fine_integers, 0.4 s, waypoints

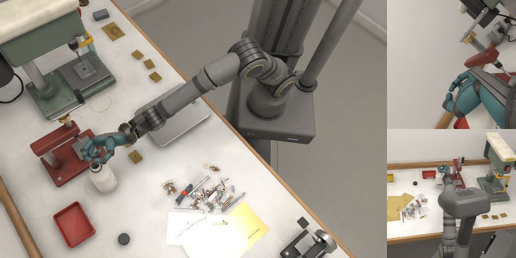R 472 -500 182, 99 -12 11, -11 -99 -5, 0, tips 15 30 90, 16 48 92, 5 38 53. Camera 746 -218 953, -47 -4 -88, -12 99 2
47248,-49994,18217,20533,-1769,23031,41,1500,2994,8964,1624,4792,9161,503,3796,5285

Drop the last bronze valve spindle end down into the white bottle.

47248,-49999,18213,20533,-1768,23030,599,1500,2594,9065,1524,5292,9161,503,3623,6076
